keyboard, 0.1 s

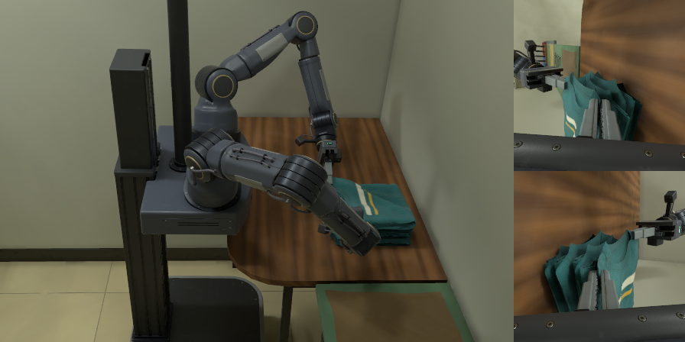R 291 1073 1316, -2 47 88, -1 -88 47, 4. L 260 1074 1504, 2 47 -88, -1 88 47, 4. Base. Camera 1163, 2 57 82, 100 -3 0

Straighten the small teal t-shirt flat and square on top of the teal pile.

R> z2 L> s1 z2
